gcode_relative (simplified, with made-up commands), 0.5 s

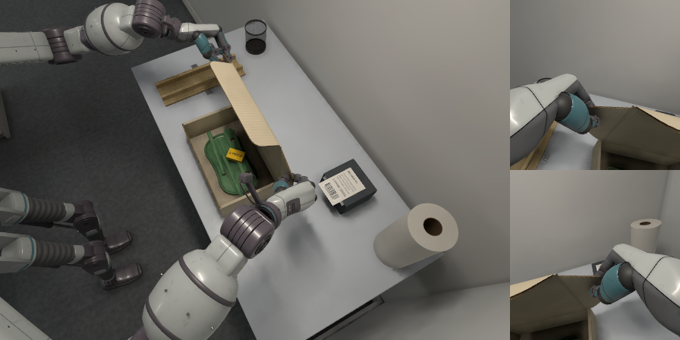R 801 -357 232, 26 65 -71, 93 -38 -1, 0, tips 20 50 152, 25 68 155, 9 55 79. L 804 82 235, 26 -66 -70, -93 -37 0, 0, tips 20 -50 152, 25 -68 155, 8 -56 78. Base. Camera 574 -627 992, 19 39 -90, 90 -43 0

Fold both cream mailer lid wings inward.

T1 G91 G1 X-20.1 Y11.3 Z0.7 A-0.1 B-0.3 C-20.5 S0.0
T1 M100 (thumb) 0.4 -1.2 0.0
T1 M100 (index) 0.2 -1.2 -0.7
T2 G91 G1 X-19.9 Y-11.1 Z0.4 A0.2 B0.1 C20.3 S0.0
T2 M100 (thumb) 1.5 -0.6 0.9
